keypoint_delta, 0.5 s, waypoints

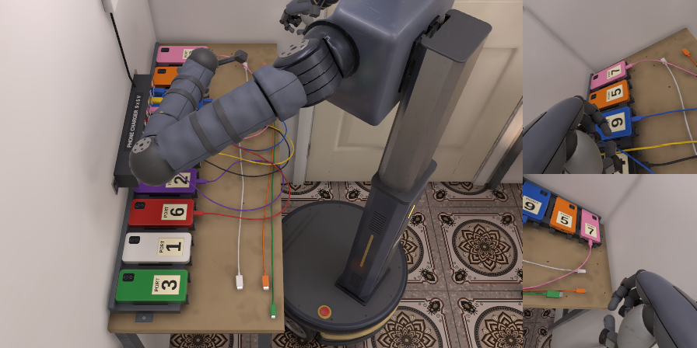R 104 999 1219, 0 100 0, -88 -1 48, 0, tips 17 36 106, 18 58 108, 7 43 74, -10 40 66, -21 39 60. L -158 1002 981, 0 100 0, 36 0 -93, 1, tips 18 -35 106, 18 -59 108, 6 -43 74, -9 -41 66, -21 -39 59. Base. Camera 1144, 0 82 58, 100 0 0

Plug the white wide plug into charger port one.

R500500500496500503504500498t500500500i500500499m500500500r500500499l500500500 L500500500501500496498500505t500500500i500500499m500500500r500500500l501500500 B489500534
